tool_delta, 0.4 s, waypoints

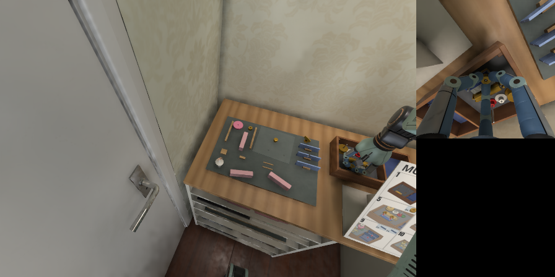R 545 645 328, 0 100 0, -5 0 100, 12, tips 0 -14 146, 12 7 147, -12 8 147. Base. Camera 699, 0 82 58, 100 0 0

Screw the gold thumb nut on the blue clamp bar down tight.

R500501501500500533489t500517491i479488486m521487485 B500500500
